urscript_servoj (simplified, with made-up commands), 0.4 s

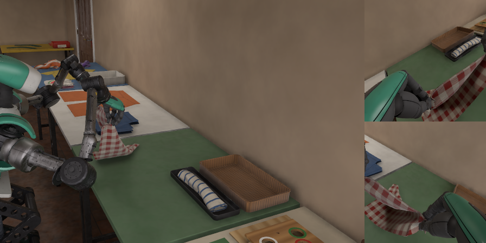R joints 81 50 -25 121 81 -100 52, 469 -147 268, -7 32 -94, 98 20 0, 0, tips 14 43 125, 20 54 127, 4 51 126, -12 47 122, -28 49 109. L joints 94 43 -41 120 79 -96 62, 471 73 270, -7 -32 -94, -98 20 1, 0, tips 14 -43 124, 17 -51 126, 3 -47 125, -13 -47 121, -28 -49 109. Torso joints 149. Base. Camera 68 -1526 768, 44 83 -33, 89 -46 3
right: servoj([1.4215, 0.8704, -0.4412, 2.1135, 1.4198, -1.7507, 0.9121])
right: rq_move(255)
right: set_thumb([0.014, 0.043, 0.125])
right: set_index([0.020, 0.054, 0.127])
right: set_middle([0.004, 0.051, 0.126])
right: set_ring([-0.012, 0.047, 0.122])
right: set_little([-0.028, 0.049, 0.109])
left: servoj([1.6398, 0.7586, -0.7227, 2.0865, 1.3798, -1.6823, 1.0842])
left: rq_move(255)
left: set_thumb([0.014, -0.043, 0.124])
left: set_index([0.017, -0.051, 0.126])
left: set_middle([0.003, -0.047, 0.125])
left: set_ring([-0.013, -0.047, 0.121])
left: set_little([-0.028, -0.049, 0.109])
set_torso([0.149])
set_base([0.000, 0.000, 0.0000])

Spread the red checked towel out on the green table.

right: servoj([1.5973, 0.8824, -0.3969, 2.0029, 1.7726, -1.7583, 0.8892])
right: set_thumb([0.019, 0.073, 0.112])
right: set_index([0.020, 0.033, 0.118])
right: set_middle([0.005, 0.042, 0.121])
right: set_ring([-0.012, 0.048, 0.122])
right: set_little([-0.028, 0.050, 0.109])
left: servoj([1.6941, 0.7600, -0.5276, 2.0096, 1.6931, -1.7210, 1.0000])
left: set_thumb([0.018, -0.069, 0.112])
left: set_index([0.020, -0.035, 0.119])
left: set_middle([0.005, -0.039, 0.121])
left: set_ring([-0.013, -0.048, 0.122])
set_torso([0.151])
set_base([0.000, 0.000, 0.0004])
